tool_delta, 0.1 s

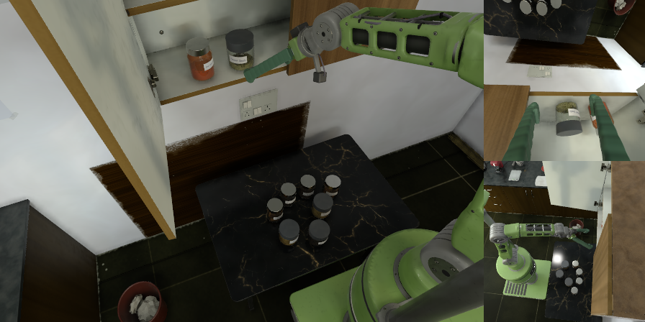R 46 576 784, -41 70 58, -82 0 -57, 123. Camera 2066, -5 80 59, 100 6 0

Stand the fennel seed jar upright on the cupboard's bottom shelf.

R510500489500501500500
